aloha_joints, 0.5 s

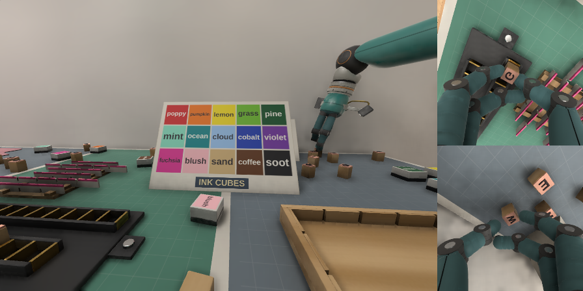R joints 110 58 -73 55 104 -83 -120, 680 -247 37, 5 24 -97, -78 62 11, 7, tips 0 -21 145, 12 20 146, -12 -13 126. L joints 120 115 -92 139 -78 80 75, 332 345 43, -6 0 -100, 89 46 -5, 0, tips 0 14 145, 12 -15 147, -12 11 127. Torso joints 349. Base. Camera 183 8 125, 98 9 -19, 9 -100 0
[2.086, 2.000, -1.603, 2.419, -1.365, 1.401, 1.317, 0.00, 0.000, 0.014, 0.145, 0.012, -0.015, 0.147, -0.012, 0.011, 0.127, 1.929, 1.014, -1.271, 0.962, 1.813, -1.446, -2.089, 0.05, 0.000, -0.021, 0.145, 0.012, 0.020, 0.146, -0.012, -0.013, 0.126, 0.349, 0.000, 0.000, 0.000]

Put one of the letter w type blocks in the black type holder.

[2.062, 1.993, -1.616, 2.422, -1.393, 1.372, 1.322, 0.00, 0.000, 0.005, 0.142, 0.012, -0.006, 0.144, -0.012, 0.013, 0.126, 1.917, 1.009, -1.269, 0.964, 1.809, -1.434, -2.088, 0.04, 0.000, -0.017, 0.145, 0.012, 0.016, 0.147, -0.012, -0.013, 0.127, 0.349, 0.000, 0.000, 0.000]
